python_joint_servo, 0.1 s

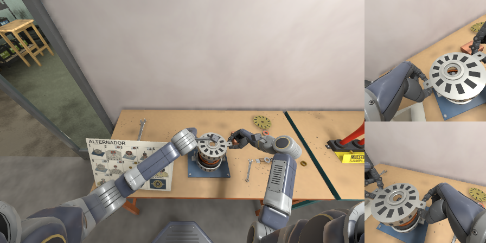R joints 41 10 -15 94 44 -80 -13, 478 -236 204, 0 55 -84, 100 -1 0, 8, tips 19 31 124, 19 63 126, 6 45 63, -10 43 56, -22 42 51. L joints 4 29 -58 91 -1 -77 60, 478 -60 204, 0 -19 -98, -100 1 0, 9, tips 17 -30 124, 16 -62 126, 7 -45 62, -10 -42 56, -22 -42 51. Torso joints 805. Base. Head 0 50. Camera 111 -1 811, 64 0 -77, 0 -100 0
right.servo_j([0.716, 0.182, -0.259, 1.647, 0.773, -1.389, -0.219])
right.gripper.move(0.008)
right.move_thumb(0.019, 0.031, 0.124)
right.move_index(0.019, 0.063, 0.126)
right.move_middle(0.006, 0.045, 0.063)
right.move_ring(-0.010, 0.043, 0.056)
right.move_little(-0.022, 0.042, 0.051)
left.servo_j([0.078, 0.501, -1.006, 1.584, -0.011, -1.336, 1.040])
left.gripper.move(0.009)
left.move_thumb(0.017, -0.030, 0.124)
left.move_index(0.016, -0.062, 0.126)
left.move_middle(0.007, -0.045, 0.062)
left.move_ring(-0.010, -0.042, 0.056)
left.move_little(-0.022, -0.042, 0.051)
torso.move(0.805)
base.move(0.000, 0.000, 0.000)
head.move(0.001, 0.872)

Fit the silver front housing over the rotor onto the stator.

right.servo_j([0.716, 0.167, -0.256, 1.625, 0.773, -1.364, -0.246])
right.gripper.move(0.000)
right.move_thumb(0.023, 0.055, 0.114)
right.move_index(0.020, 0.038, 0.115)
right.move_little(-0.021, 0.042, 0.051)
left.servo_j([0.082, 0.480, -1.011, 1.562, -0.031, -1.301, 1.044])
left.gripper.move(0.000)
left.move_thumb(0.024, -0.057, 0.114)
left.move_index(0.020, -0.037, 0.116)
left.move_middle(0.007, -0.044, 0.063)
left.move_ring(-0.010, -0.043, 0.056)
